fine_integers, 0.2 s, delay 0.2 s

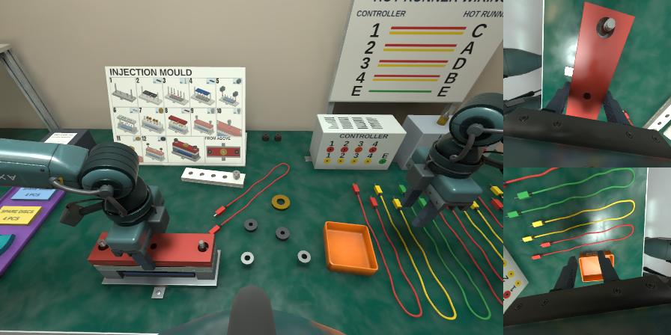R 399 -323 142, -1 0 -100, -100 1 1, 38. L 344 190 98, 0 1 -100, 100 -2 0, 58. Base. Head 0 43. Camera 112 0 527, 73 0 -68, 0 -100 0
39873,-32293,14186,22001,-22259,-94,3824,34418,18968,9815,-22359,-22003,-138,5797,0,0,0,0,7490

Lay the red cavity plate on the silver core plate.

39864,-32306,14187,22001,-22260,-95,3824,34637,18940,9815,-22361,-21991,-111,4799,2,-10,-3,6,7490
